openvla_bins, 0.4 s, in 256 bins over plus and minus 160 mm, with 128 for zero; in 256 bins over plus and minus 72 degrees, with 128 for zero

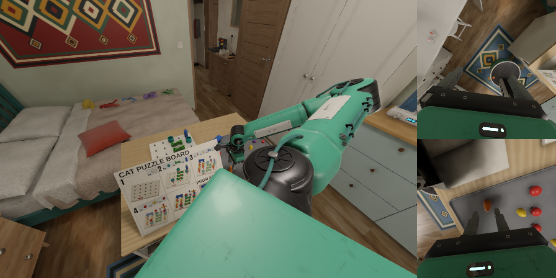R 127 135 747, -2 73 68, -31 -65 69, 37. L -646 313 28, 0 73 68, 57 -56 60, 110. Base. Head -55 43. Camera 696, 0 -73 -68

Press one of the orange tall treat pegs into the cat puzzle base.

127 129 131 128 126 126 86 128 128 128 128 128 128 255 128 128 128 128 128
